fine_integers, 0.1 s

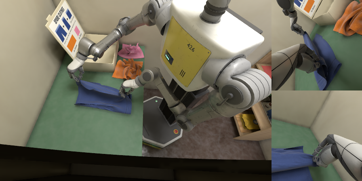R 569 -339 920, 17 13 -98, 94 27 20, 0, tips 17 42 133, 24 56 135, 3 50 134, -11 50 131. L 316 -118 875, 24 22 -94, -73 69 -3, 0, tips 20 -56 130, 25 -70 135, 6 -68 134, -11 -65 131. Base. Camera 480 268 1654, -25 -43 -87, -89 45 3
56881,-33872,91973,18331,24634,3160,0,1731,4237,13289,2357,5595,13537,294,4963,13449,-1120,4981,13102,31556,-11757,87491,-11214,25898,1539,0,1971,-5571,13043,2504,-7044,13521,629,-6808,13416,-1109,-6526,13149,0,0,0

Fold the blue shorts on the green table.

56259,-35181,90130,18488,24643,3238,0,2004,6858,12068,2097,3806,12702,573,4236,12992,-1107,5157,13168,31080,-12484,86384,-11058,25870,1972,0,2068,-7432,12016,2262,-5208,12898,608,-6203,13187,-1110,-6567,13151,2,5,1
